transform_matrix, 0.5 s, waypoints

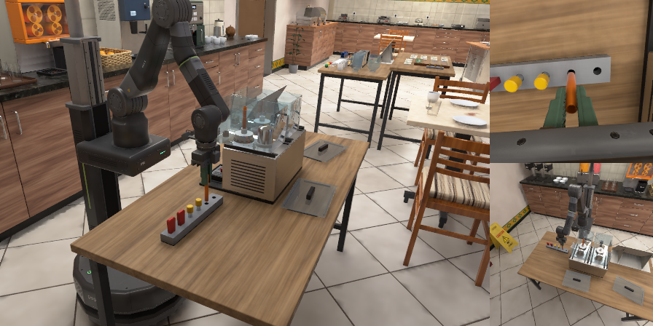R 500 -131 124, 0 0 -100, 4 100 0, 13. Base. Camera 1081 -1108 714, -37 83 -42, 90 42 4
matrix: -0.999 0.044 -0.001 0.500 0.044 0.999 0.000 -0.131 0.001 0.000 -1.000 0.124; gripper: 0.013
base: 0.000 0.000 0.000

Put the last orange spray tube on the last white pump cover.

matrix: -0.999 0.044 -0.003 0.500 0.044 0.999 0.001 -0.131 0.003 0.001 -1.000 0.225; gripper: 0.000
